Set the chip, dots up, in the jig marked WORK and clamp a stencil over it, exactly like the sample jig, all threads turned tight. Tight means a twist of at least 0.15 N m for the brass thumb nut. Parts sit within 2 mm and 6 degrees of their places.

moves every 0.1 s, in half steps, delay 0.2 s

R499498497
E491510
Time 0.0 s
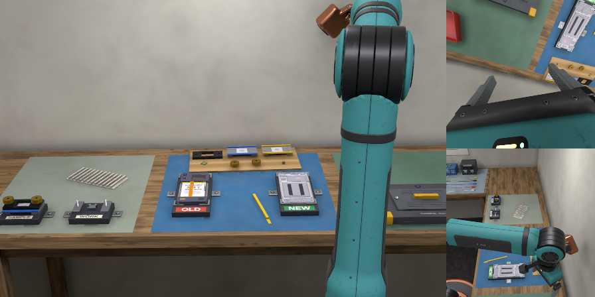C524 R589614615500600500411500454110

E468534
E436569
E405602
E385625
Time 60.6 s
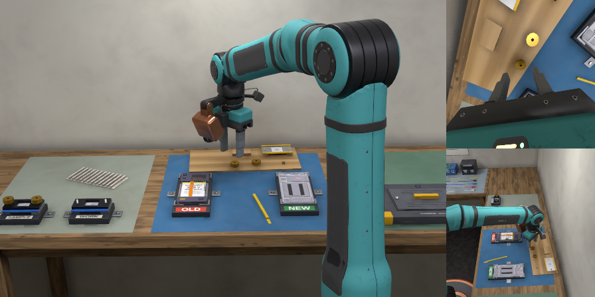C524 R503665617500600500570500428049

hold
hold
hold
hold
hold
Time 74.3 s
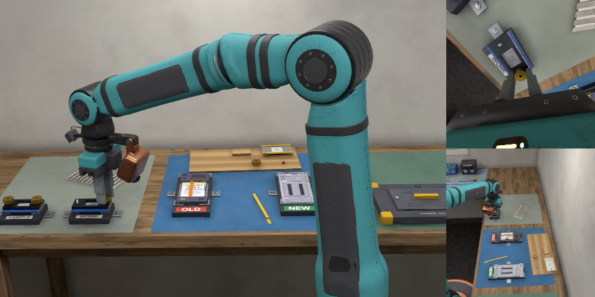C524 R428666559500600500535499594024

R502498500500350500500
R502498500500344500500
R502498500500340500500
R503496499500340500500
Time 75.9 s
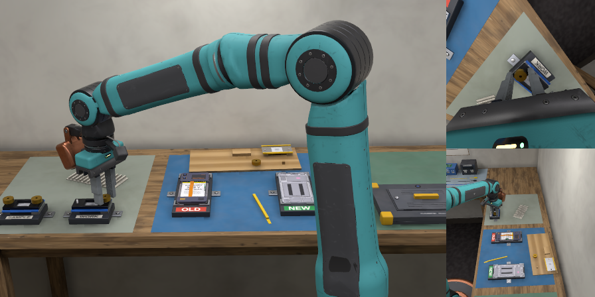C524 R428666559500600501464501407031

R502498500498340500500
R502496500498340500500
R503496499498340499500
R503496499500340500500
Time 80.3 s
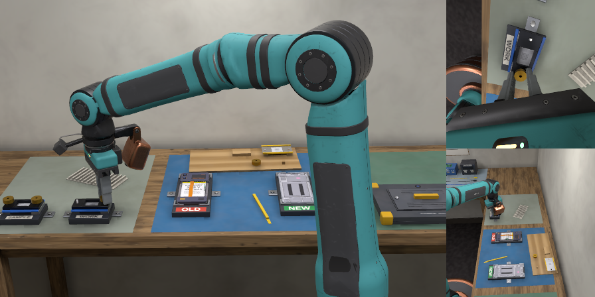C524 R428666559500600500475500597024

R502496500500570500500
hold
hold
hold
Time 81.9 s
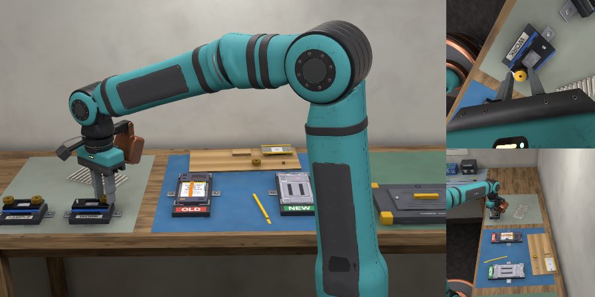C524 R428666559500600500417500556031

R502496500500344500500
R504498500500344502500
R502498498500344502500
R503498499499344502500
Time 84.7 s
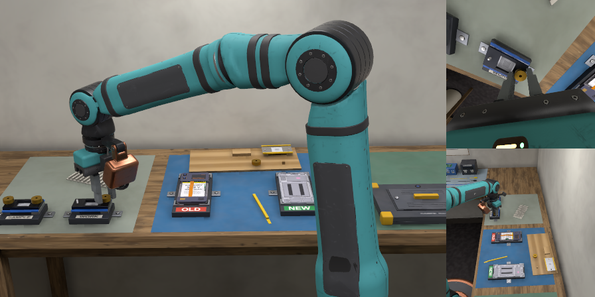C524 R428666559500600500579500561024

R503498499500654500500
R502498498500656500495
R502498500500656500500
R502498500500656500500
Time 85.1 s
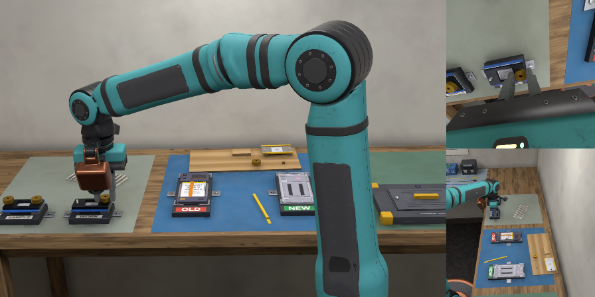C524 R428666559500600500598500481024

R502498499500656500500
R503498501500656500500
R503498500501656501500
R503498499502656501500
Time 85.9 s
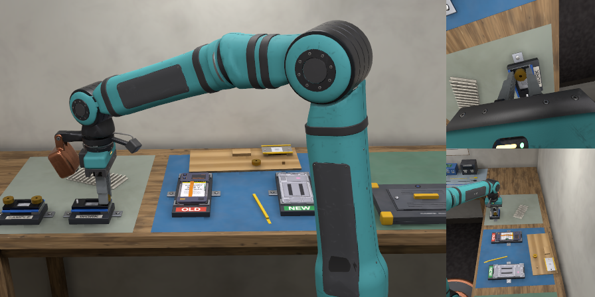C524 R428666559500600500485500401024

R502498499500656500500
R503498500500656500500
R503498500500656500500
R503498499500656500500
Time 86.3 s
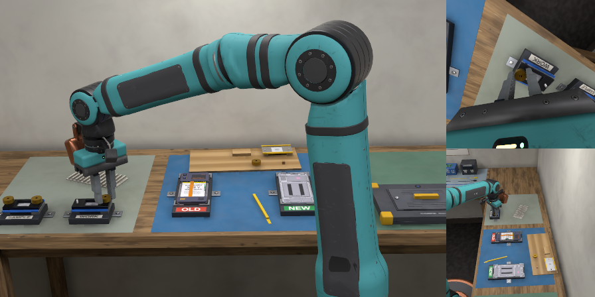C524 R428666559500600500413500451024

R503498499500656500500
R502498500500656500500
R502498500500656500500
R502498499500656500500
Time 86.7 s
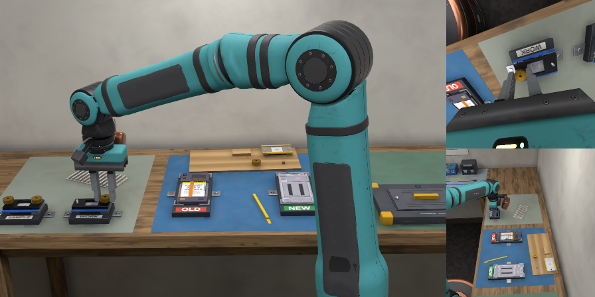C524 R428666559500600500402500520024

R502496499500656500500
R503496500500656500500
R503496500500656500500
R503496499500656500500
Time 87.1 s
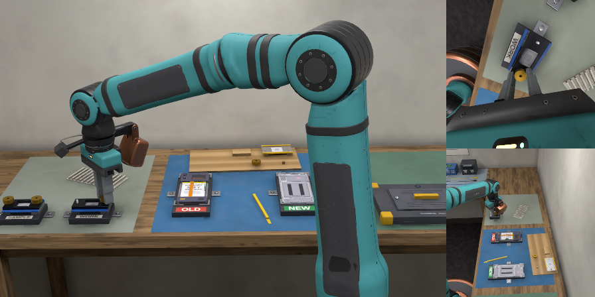C524 R428666559500600500456500590024

R502496499500636500500
R502496500500594500500
hold
hold
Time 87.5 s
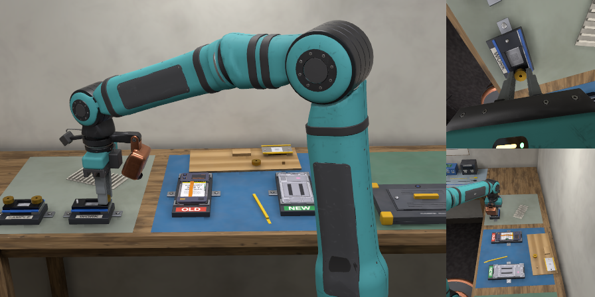C524 R428666559500600500527500596024

hold
hold
hold
R502496499500454500510
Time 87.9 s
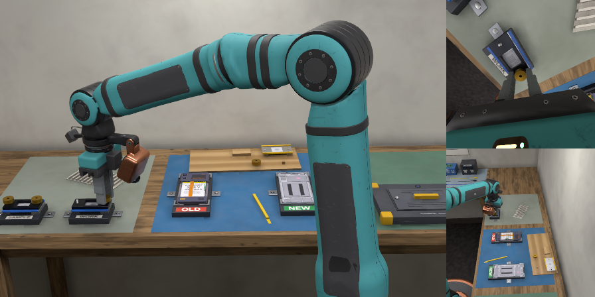C524 R428666559500600500535500594024

R502498499500408500507
R502498499500366500500
R502498500500350500500
R502498498500344500500
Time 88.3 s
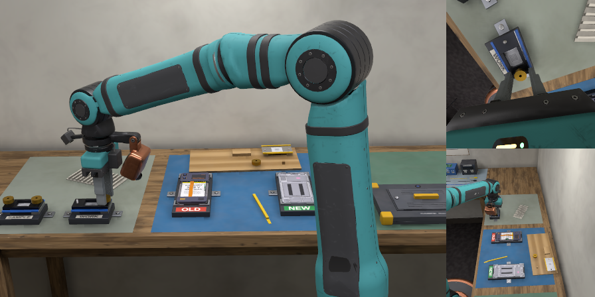C524 R428666559500600500502500600031

R502498498500342500500
R503498499500340500500
R503498499500340500500
R503498500500340500500
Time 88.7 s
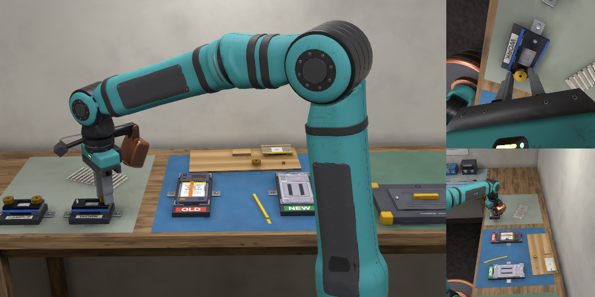C524 R428666559500600500428500570031

R502498499500340500500
R502498499501340502500
R502498500500340502500
R504498498500340502500
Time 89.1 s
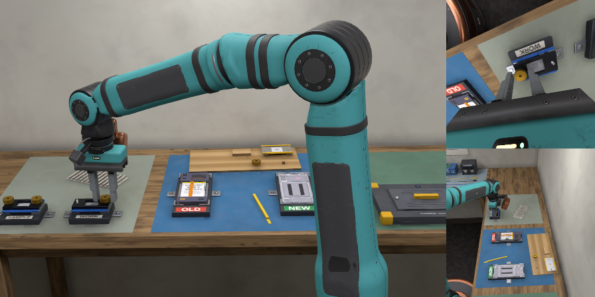C524 R428667559501600500400501504031

R504498499500340500500
R503496499500340500500
R503496500500342500500
R502496499500342500500
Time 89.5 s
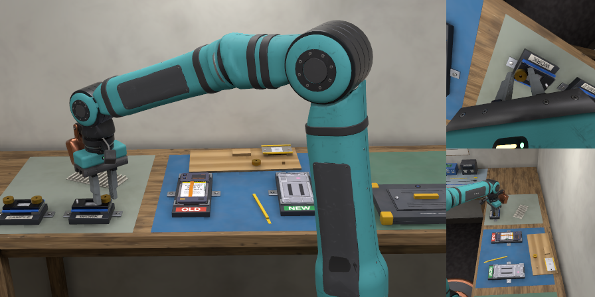C524 R428667559500600500437500422031

R502498499500342500500
R502498499500340500500
R502498500500340500500
R502498500498340500500
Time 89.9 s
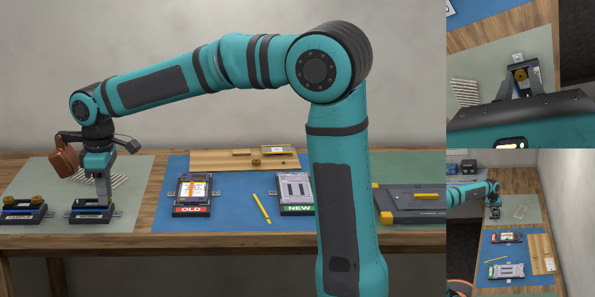C524 R428667559500600500515500401031

R503496499498340499500
R503496499498340499500
R503496500500340500500
R502498499500340500500
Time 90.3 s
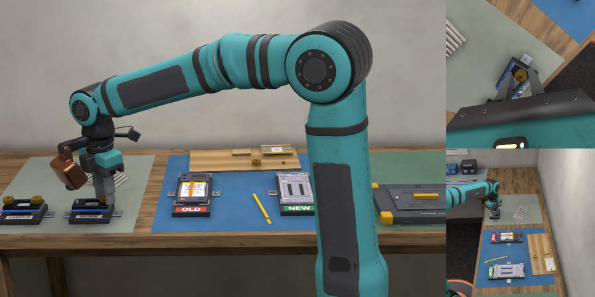C524 R428667559500600500583500444031

R502498499500340500500
R502498500500340500500
R502498500500348500500
R502496499500386500500
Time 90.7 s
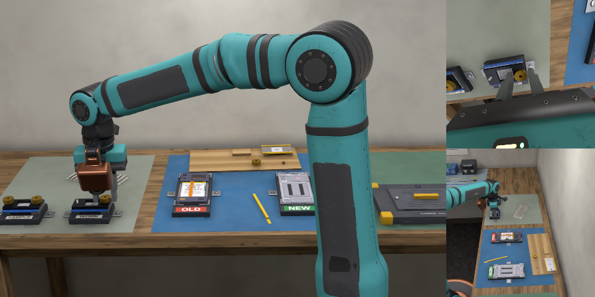C524 R428667559500600500597500524031

R503496499
hold
hold
hold
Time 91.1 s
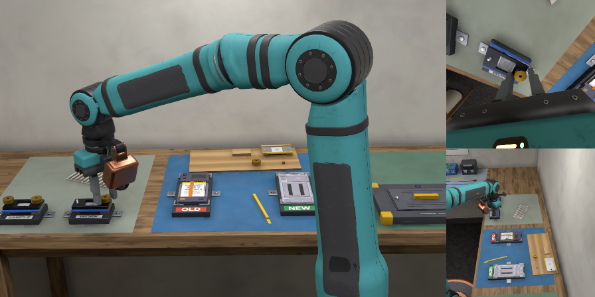C524 R428667559500600500574500567031

hold
R501498499500546500489
R501498499500592500500
R503498500500634500500
R503498499500650500500
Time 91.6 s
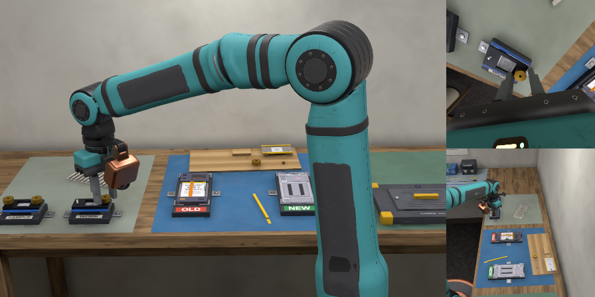C524 R428667559500600500576500566028

R503498499500656500500
R502498500500658500495
R502498500500660500500
R502498500502660500500
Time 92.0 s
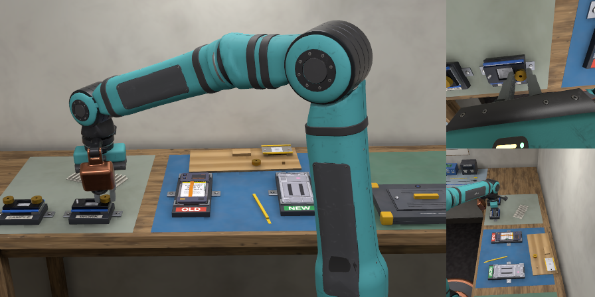C524 R428667559500600500599500490024

R502498499502660499500
R503498500501660502500
R503498500501660501500
R503498499502660501500
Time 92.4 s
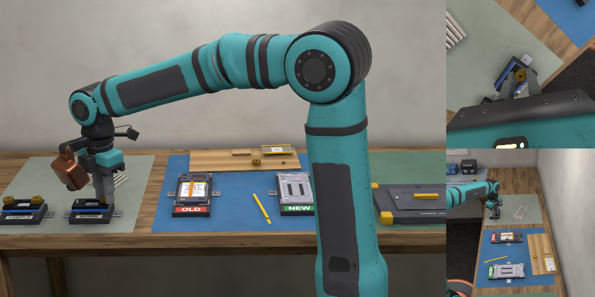C524 R428667559501600500560499420024

R503498499502660501500
R502498500502660500500
R502498500502660500500
R502498499502660499500
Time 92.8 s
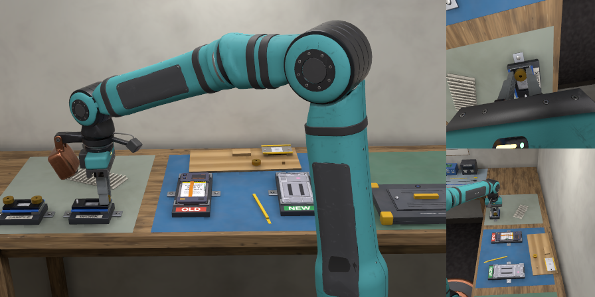C524 R428667559500600500481500402024

R502498499502660499500
R503498500501660502500
R503498500502660501500
R503496499502660501500
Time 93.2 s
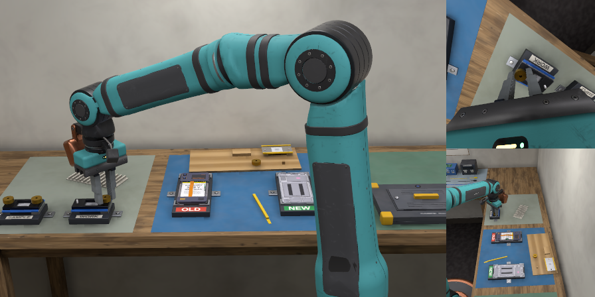C524 R428667559500600500414500448024

R502496499500660500500
R502496500500660500500
R502496500500660500500
R502496499500660500500
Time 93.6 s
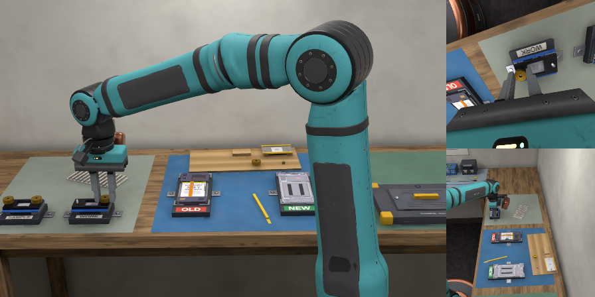C524 R428667559500600500402500518024

R502496499500660500500
R503496500500658500500
R503496499500658500500
R503496499500652500500
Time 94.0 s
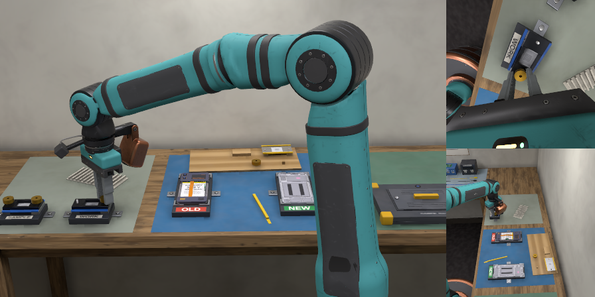C524 R428667559500600500456500590024

R502496500500614500500
hold
R502496500500530500500
hold
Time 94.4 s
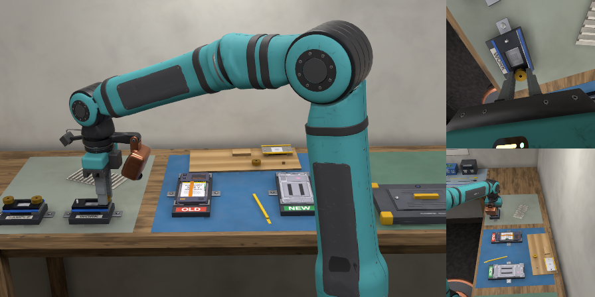C524 R428667559500600500528500596024

hold
hold
hold
R502496499500454500510
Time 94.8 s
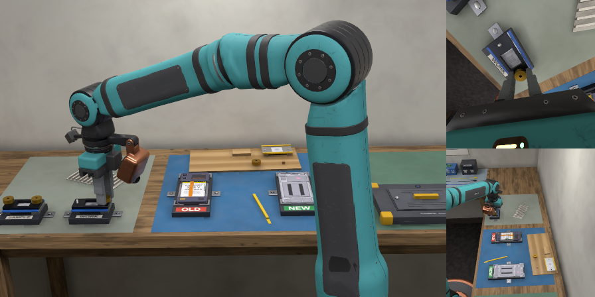C524 R428667559500600500535500594024

R502496499500408500507
R502496499500366500500
R502498500500350500500
R502498500500344500500
R502498498500342500500
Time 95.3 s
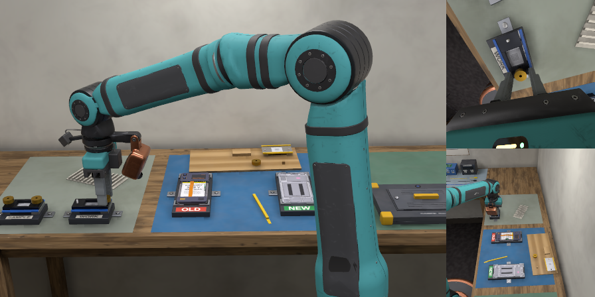C524 R428667559500600500492500600034

R503498499500342500500
R503498499500342500500
R503498500500342500500
R502498499500342500500
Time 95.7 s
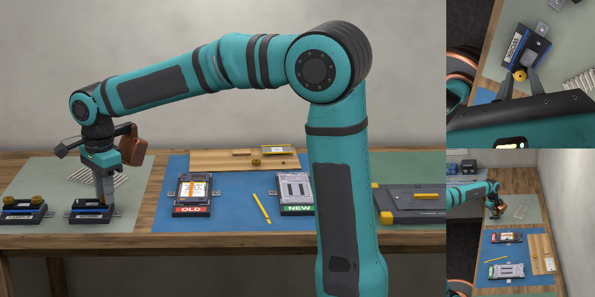C524 R428667559500600500429500570031

R504498499500342500500
R504498497500340500500
R504498498500340500500
R502496499499340502500
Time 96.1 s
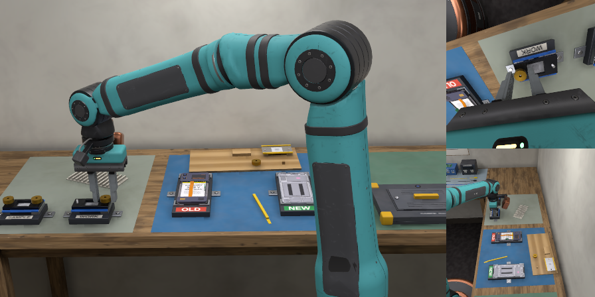C524 R428667559500600500401500485031

R502496501499342502500
R503496500499342502500
R503498500500342500500
R502498499500348500500
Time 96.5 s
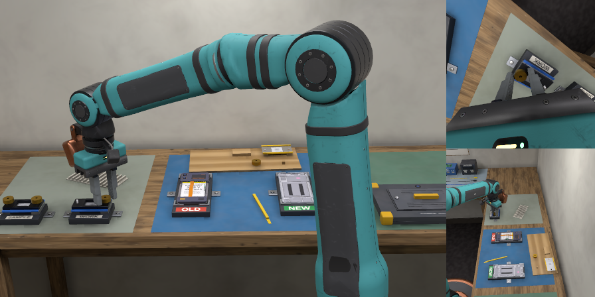C524 R428667558500600500436500423031

R502498499500386500500
hold
hold
hold
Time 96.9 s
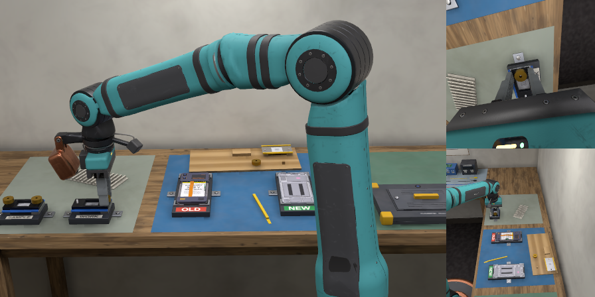C524 R428667559500600500514500401031

hold
hold
R502496498500500500486
hold
